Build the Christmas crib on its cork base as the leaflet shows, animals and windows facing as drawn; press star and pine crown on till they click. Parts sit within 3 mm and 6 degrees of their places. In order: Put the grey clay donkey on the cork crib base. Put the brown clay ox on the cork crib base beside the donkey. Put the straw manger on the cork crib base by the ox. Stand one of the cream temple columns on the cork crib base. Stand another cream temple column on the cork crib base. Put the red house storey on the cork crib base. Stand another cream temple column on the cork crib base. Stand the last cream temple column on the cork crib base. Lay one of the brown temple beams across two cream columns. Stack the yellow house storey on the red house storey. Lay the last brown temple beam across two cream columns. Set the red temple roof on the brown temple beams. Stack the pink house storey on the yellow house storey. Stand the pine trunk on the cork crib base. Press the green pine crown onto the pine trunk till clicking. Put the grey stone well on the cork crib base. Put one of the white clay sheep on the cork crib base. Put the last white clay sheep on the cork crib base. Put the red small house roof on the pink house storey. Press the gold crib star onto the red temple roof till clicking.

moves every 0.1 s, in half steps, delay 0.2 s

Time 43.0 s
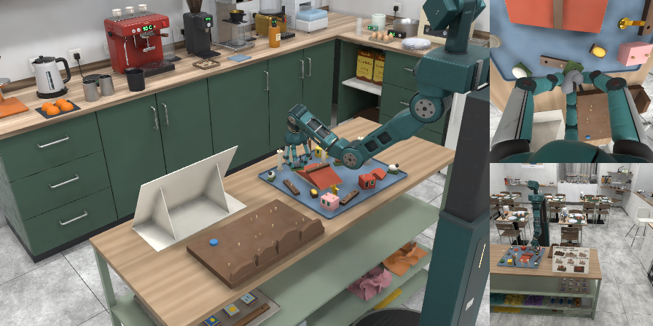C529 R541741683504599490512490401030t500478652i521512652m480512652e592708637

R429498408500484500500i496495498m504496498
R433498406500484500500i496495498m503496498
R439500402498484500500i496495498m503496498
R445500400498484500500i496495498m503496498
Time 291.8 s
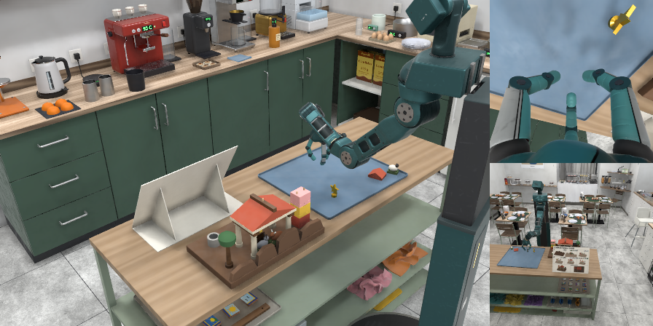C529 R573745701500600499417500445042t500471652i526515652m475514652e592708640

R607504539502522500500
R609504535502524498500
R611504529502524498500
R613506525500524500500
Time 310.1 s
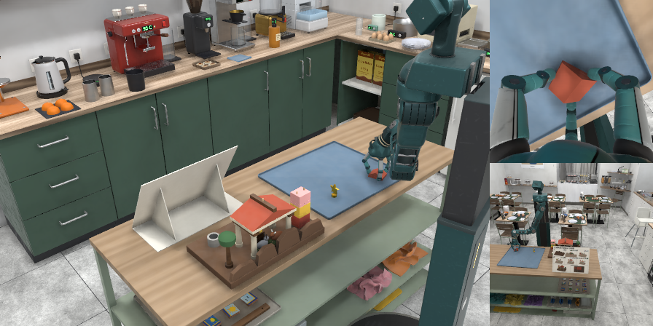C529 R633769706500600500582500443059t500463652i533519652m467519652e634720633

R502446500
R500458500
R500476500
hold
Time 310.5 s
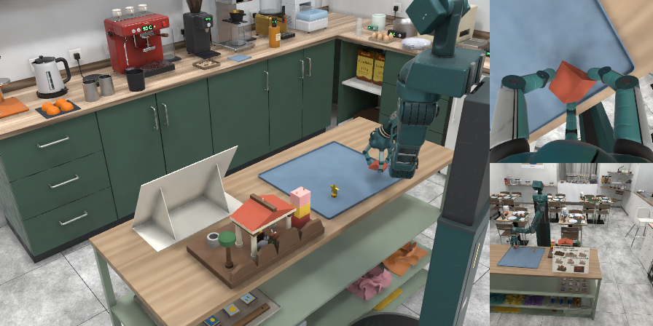C529 R633758707500600500582500443059t500463652i533519652m467519652e634719635

hold
hold
R500496500
R500486500e500486500
R500472500e500470500
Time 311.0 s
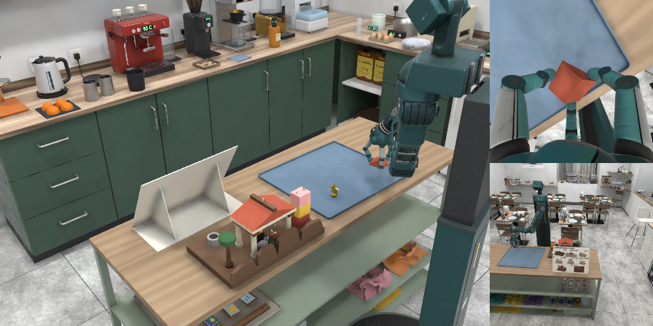C529 R633755707500600500582500443059t500463652i533519652m467519652e635719636

R500460500e500458500
R500450500e500456502
R500448500e500456502
R500450500e500456502
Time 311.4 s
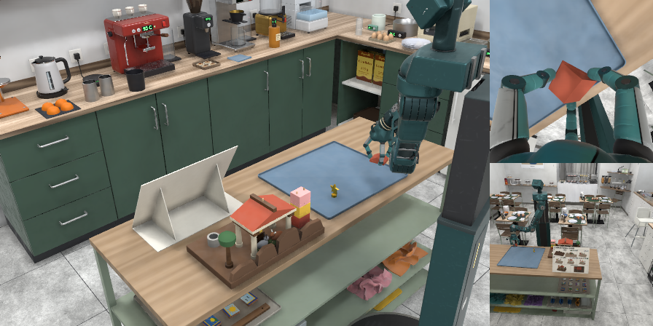C529 R633750707500600500582500443059t500463652i533519652m467519652e635713636

R500456500e500456500
R500458500e500456500
R500456498e500456500
R500458498e500456500
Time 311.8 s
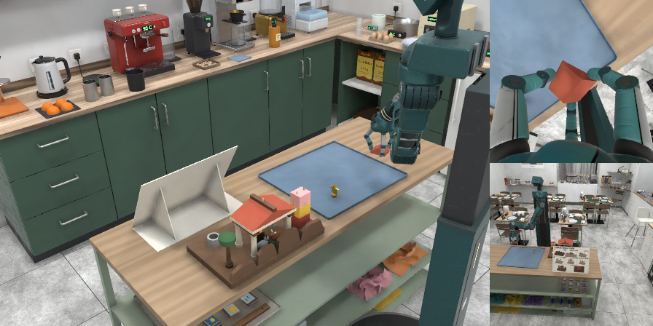C529 R634739707500600500582500443059t500463652i533519652m467519652e635704636

R500458500e500456500
R500458500e500456500
R500456500i490495497m510495497e500456500
R500464500e500458498
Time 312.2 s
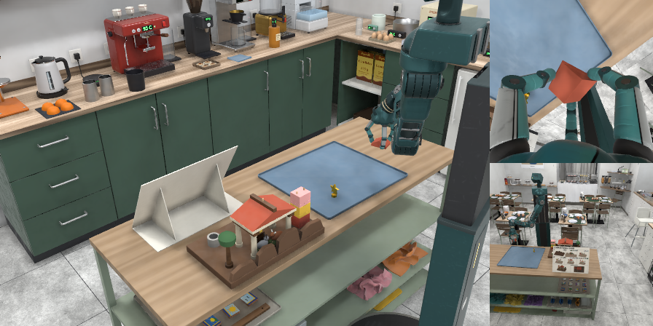C529 R634730707500600500582500443059t500463652i533519652m467519652e635695636

R500476500e498466496
Ri490495498m510496497
Ri490496498m510496497
Ri490496498m510496498
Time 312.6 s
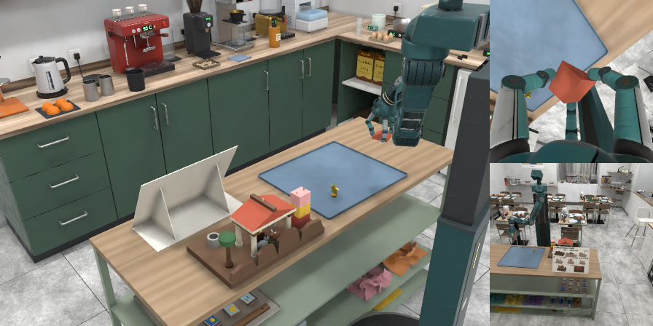C529 R634723707500600500582500443059t500463652i533519652m467519652e635686636

Ri490495498m510496498
Ri489495498m510496498
R496494500500498500500i490496497m511496497
R486484498500496500500i490496497m511496497
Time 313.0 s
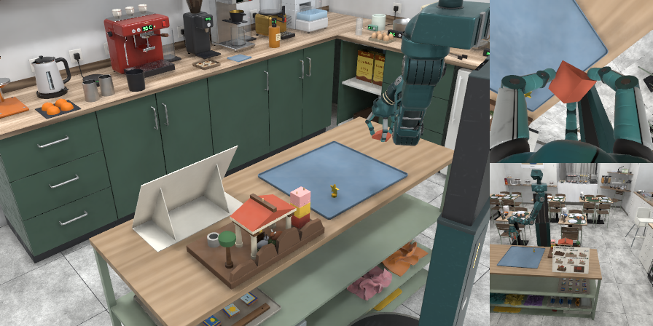C529 R634723707500600500582500443059t500463652i533519652m467519652e635686635

R470476495500492500500i490496497m511496497
R446476492500488500500i490496497m511496497
R422482486500482500500i490496497m511496497
R403486479500476500500i490496498m510496498
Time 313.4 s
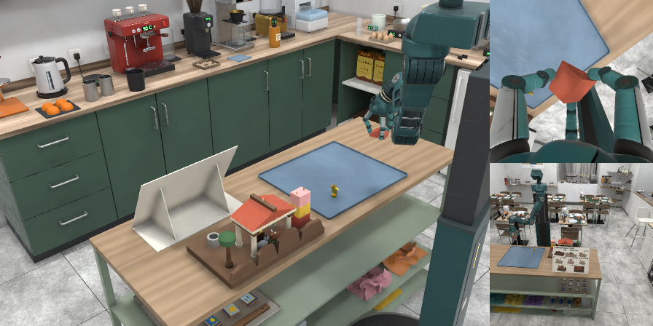C529 R629719706500600500584500446059t500463652i533519652m467519652e634686636

R393488471500472500500i490496498m510496498
R391490463500472500500i489496498m511496498
R393494457500472500500i489496497m511496497
R395496451498472502500i489496497m511496497
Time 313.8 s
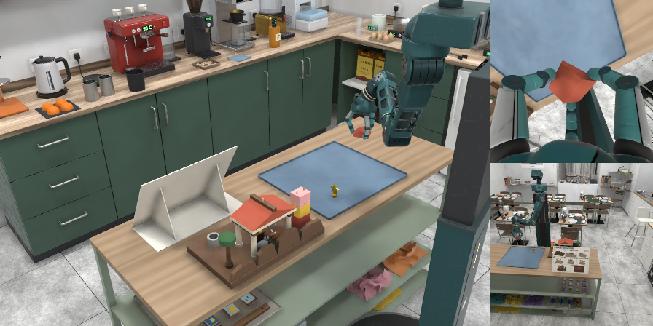C529 R609716702500600501592500462059t500463652i533519652m467519652e626687635

R398496447498472502500i489496497m511496497
R402496441500470502500i489496497m511496497
R406498435500470500500i489496497m511496497
R408498429500470500500i489496497m511496497
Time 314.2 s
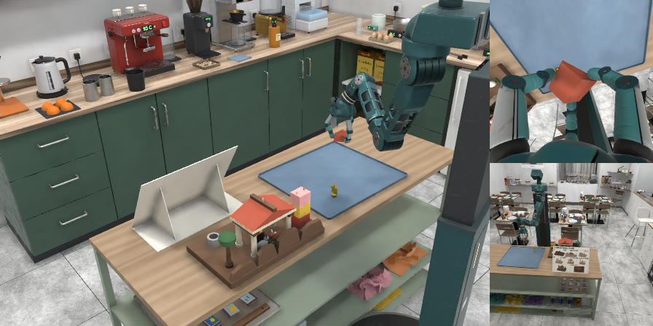C529 R587715691500600500598500481059t500463652i533519652m467519652e618688632

R412498425498470502500i489496497m511496497
R418500418498470502500i489496497m511496497
R423500414500470502500i489496497m511496497
R429500410500470502500i489496497m511496497
